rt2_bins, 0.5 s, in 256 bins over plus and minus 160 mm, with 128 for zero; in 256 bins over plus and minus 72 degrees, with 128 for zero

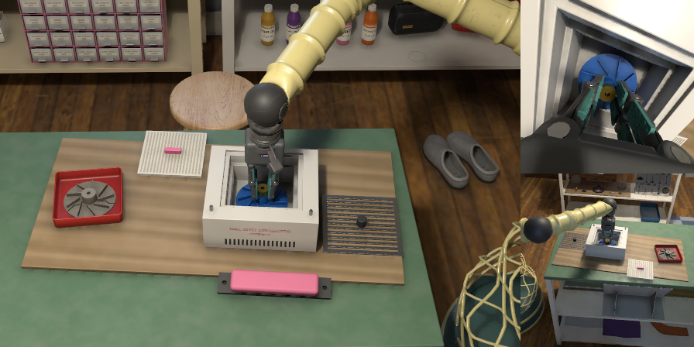R 792 98 83, 1 -1 -100, 99 12 1, 23. Base. Camera 698 1315 1332, 6 -71 -70, -100 -10 2

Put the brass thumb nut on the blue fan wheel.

0 128 128 128 129 128 26 221 128 128 128
